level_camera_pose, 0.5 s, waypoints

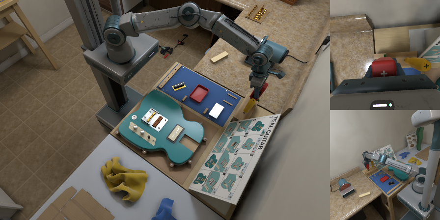R 478 828 572, 29 94 -20, -58 0 -82, 42. Base. Camera 988, 1 87 49, 100 -1 0
R620707393529594480442500418042 B500500500

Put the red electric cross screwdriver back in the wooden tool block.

R620707393528594479441500419070
